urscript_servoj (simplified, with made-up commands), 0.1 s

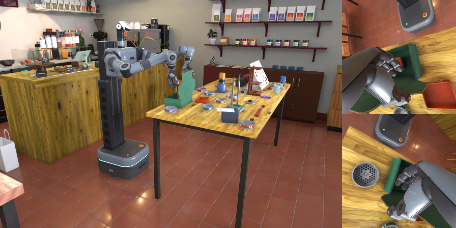R joints 64 38 -37 80 77 -102 -115, 672 -152 203, 57 -1 -82, -75 39 -53, 50, tips 17 14 124, 27 80 125, 6 80 124, -16 80 121. L joints 66 37 -36 78 81 -102 -109, 669 138 221, 54 0 -84, 74 49 47, 49, tips 17 -14 123, 27 -80 124, 6 -80 125, -16 -81 121. Torso joints 632. Base. Camera 1518 -1898 615, -43 85 -32, 89 45 0
right: servoj([1.1156, 0.6656, -0.6487, 1.3960, 1.3493, -1.7863, -2.0117])
right: rq_move(123)
right: set_thumb([0.017, 0.014, 0.124])
right: set_index([0.027, 0.080, 0.125])
right: set_middle([0.006, 0.080, 0.124])
right: set_ring([-0.016, 0.080, 0.121])
left: servoj([1.1552, 0.6536, -0.6315, 1.3645, 1.4148, -1.7844, -1.9063])
left: rq_move(125)
left: set_thumb([0.017, -0.014, 0.123])
left: set_index([0.027, -0.080, 0.124])
left: set_middle([0.006, -0.080, 0.125])
left: set_ring([-0.016, -0.081, 0.121])
set_torso([0.632])
set_base([0.000, 0.000, 0.0000])

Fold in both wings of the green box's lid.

right: servoj([1.1156, 0.6661, -0.6484, 1.3969, 1.3496, -1.7868, -2.0111])
right: rq_move(124)
right: set_index([0.026, 0.079, 0.124])
left: servoj([1.1675, 0.6635, -0.6676, 1.3406, 1.3701, -1.7695, -2.0318])
left: rq_move(123)
left: set_index([0.027, -0.080, 0.125])
left: set_middle([0.006, -0.079, 0.125])
left: set_ring([-0.016, -0.080, 0.121])
set_base([0.000, 0.000, -0.0005])
